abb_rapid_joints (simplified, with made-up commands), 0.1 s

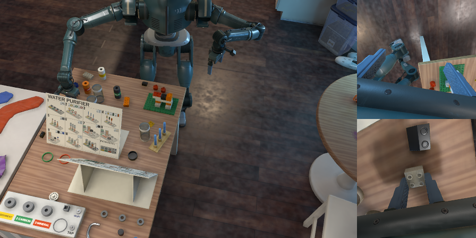R joints 72 69 -97 66 -87 65 20, 446 -553 21, 2 -1 -100, -40 -92 0, 31. L joints 72 68 -57 127 95 -107 -66, 347 277 242, 0 0 -100, 83 -56 0, 110. Torso joints 375. Base. Camera 1677 15 1567, -58 3 -81, 0 100 4
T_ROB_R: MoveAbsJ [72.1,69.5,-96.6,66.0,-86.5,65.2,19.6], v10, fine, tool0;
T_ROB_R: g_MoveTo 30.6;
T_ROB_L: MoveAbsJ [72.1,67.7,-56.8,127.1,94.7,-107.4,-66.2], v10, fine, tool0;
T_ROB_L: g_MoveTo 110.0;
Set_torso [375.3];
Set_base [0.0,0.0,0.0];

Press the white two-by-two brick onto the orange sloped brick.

T_ROB_R: MoveAbsJ [74.8,71.7,-95.8,70.7,-88.3,68.5,22.4], v200, fine, tool0;
T_ROB_R: g_MoveTo 0.0;
T_ROB_L: MoveAbsJ [72.1,67.7,-56.8,127.2,94.7,-107.4,-66.2], v10, fine, tool0;
Set_base [0.0,0.2,0.0];
